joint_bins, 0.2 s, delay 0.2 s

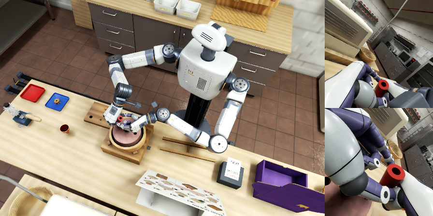R joints 70 51 -55 110 51 -89 42, 592 -250 1040, 6 -11 -99, 100 7 5, 0, tips 8 56 116, 18 45 120, 6 45 65, -10 42 58, -22 41 53. L joints 70 11 -75 101 3 -49 148, 580 -204 1123, 23 -96 -17, -97 -22 -5, 23, tips 15 -19 125, 15 -71 126, 6 -43 75, -10 -40 66, -21 -39 60. Torso joints 677. Base. Camera 937 243 2134, -46 -26 -85, -55 83 4

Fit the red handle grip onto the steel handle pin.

128 128 128 128 128 128 128 0 126 117 134 128 141 135 128 129 127 128 129 127 128 128 127 128 128 128 128 128 128 128 48 128 128 128 129 132 128 128 128 128 128 128 128 128 128 128 128 128 128 128
